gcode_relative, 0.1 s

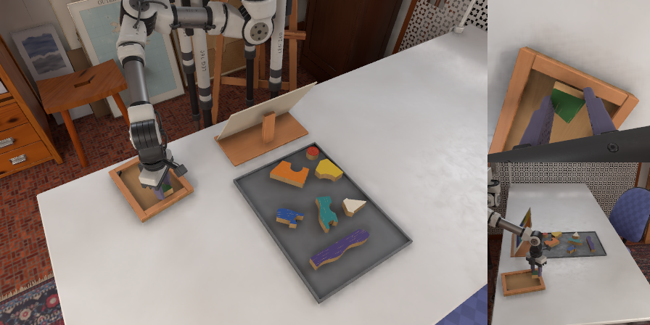R 571 -423 53, 0 1 -100, 81 -59 -1, 38. Base. Camera 1191 -417 852, -60 24 -77, 38 93 -1

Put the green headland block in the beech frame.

G91 G1 X-0.5 Y0.5 Z-1.9 A0.0 B0.0 C0.0 S28.2
